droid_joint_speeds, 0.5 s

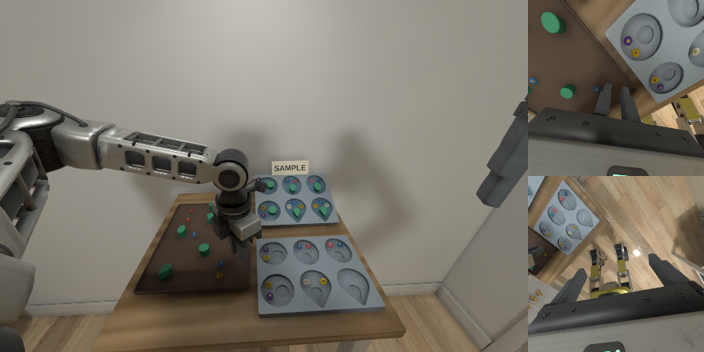R joints 140 37 -102 102 -47 101 -115, 344 -138 334, 0 0 -100, 0 -100 0, 110. L joints 111 57 -117 121 95 -76 37, 372 228 63, 0 0 -100, -40 -92 0, 17. Torso joints 331. Base. Camera 121 40 431, 78 39 -49, 44 -90 0

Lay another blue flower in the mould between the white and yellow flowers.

[0.00, 0.00, 0.00, 0.00, 0.00, 0.00, 0.00, 0.00, 0.01, 0.29, -0.12, 0.04, -0.12, 0.01, -0.04, 0.84, -0.002, 0.000, 0.000, 0.000]
